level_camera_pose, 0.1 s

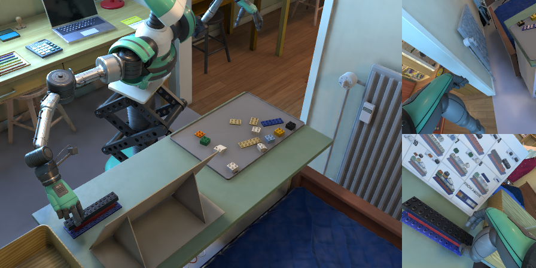R -395 1049 848, 0 100 0, 71 0 -71, 41, tips 15 18 124, 22 74 125, 5 74 125, -10 42 58, -22 40 54. L 244 903 1933, 0 100 0, -92 0 38, 96, tips 15 12 123, 21 -106 124, 4 -106 125, -13 -107 122, -28 -104 102. Base. Camera 1115, 1 64 77, 100 -1 0
R401762462500600500571500429041t500500500i500500500m500500500r500500500l500500500 L561726733500600500408500538096t500500500i500500500m500500500r500500500l500500500 B500500500

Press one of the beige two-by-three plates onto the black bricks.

R401760462500600500571500430041t500501501i502500500m500500501r500497504l501500504
